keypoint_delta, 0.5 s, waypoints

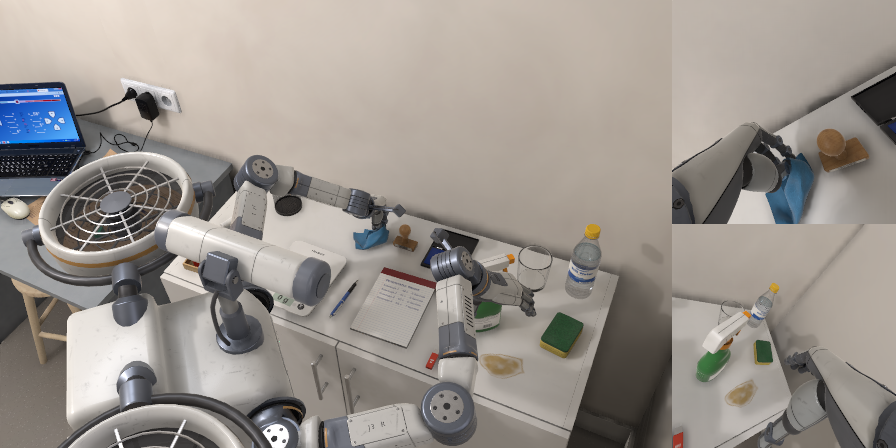R 214 1071 807, 0 100 0, 96 0 29, 96, tips 15 -12 123, 21 106 124, 4 106 125, -13 107 122, -28 104 102. L -9 1261 1256, 1 100 4, -31 4 -95, 0, tips 18 -50 120, 26 -58 126, 4 -44 120, -10 -43 56, -22 -42 51. Camera 1303, -7 70 71, 100 10 0

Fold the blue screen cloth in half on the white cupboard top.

R500500500500500500500499500 L451434506503500524497496525t501480487i493521491m501504497r500500500l501500500
